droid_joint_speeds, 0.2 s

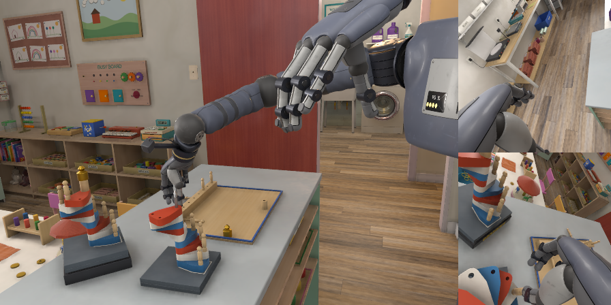R joints 74 42 -86 73 51 -89 110, 624 -364 168, -1 11 -99, 26 -96 -11, 32, tips 14 22 124, 24 69 125, 7 69 126, -10 40 66, -21 39 59. L joints 97 47 -67 114 72 -98 61, 515 180 466, 0 0 -100, -100 0 0, 96, tips 15 12 123, 21 -106 124, 4 -106 125, -13 -107 122, -28 -104 102. Torso joints 795. Base. Camera 760 546 541, -30 -92 -26, -95 32 -5

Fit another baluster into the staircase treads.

[-0.03, -0.05, 0.00, -0.11, -0.01, 0.06, -0.04, 0.69, 0.000, 0.000, 0.000, 0.000, 0.000, 0.000, 0.000, 0.000, 0.000, 0.000, 0.000, 0.000, 0.000, 0.000, 0.000, 0.00, -0.10, -0.04, -0.15, -0.04, 0.01, -0.05, 0.00, 0.000, 0.000, 0.000, 0.000, 0.000, 0.000, 0.000, 0.000, 0.000, 0.000, 0.000, 0.000, 0.000, 0.000, 0.000, -0.002, 0.000, 0.000, 0.00]
